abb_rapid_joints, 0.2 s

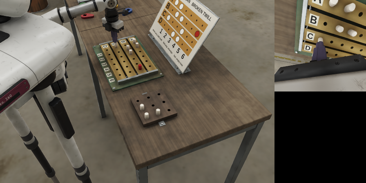R joints -58 95 81 101 84 98 145, 742 65 940, 0 0 -100, -15 -99 0, 0. Torso joints 595. Base. Camera -183 -671 1722, 58 39 -71, 51 -86 -5
MoveAbsJ [-57.7,94.7,81.0,100.6,83.7,98.1,144.8], vmax, fine, tool0;
g_MoveTo 0.0;
Set_torso [594.7];
Set_base [0.0,0.0,0.0];

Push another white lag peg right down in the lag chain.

MoveAbsJ [-57.8,94.1,81.8,100.9,84.4,97.5,144.8], vmax, fine, tool0;
Set_base [-0.2,-0.2,0.0];
